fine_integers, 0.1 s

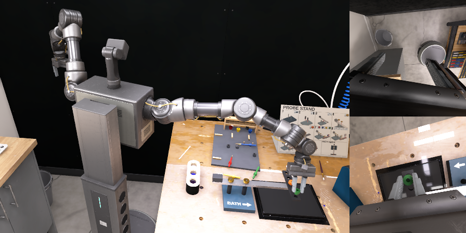R 77 -930 157, -32 -10 -94, -31 95 0, 24. L 308 576 344, 0 0 -100, 0 -100 0, 110. Base. Camera -1000 -755 1083, 79 32 -51, 39 -92 2
7663,-93003,15713,4354,-27635,757,2447,30831,57564,34434,-31413,9,4,11000,0,0,0

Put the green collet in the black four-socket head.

7237,-93198,14999,4363,-27632,783,2159,30830,57577,34424,-31415,8,0,11000,4,4,4
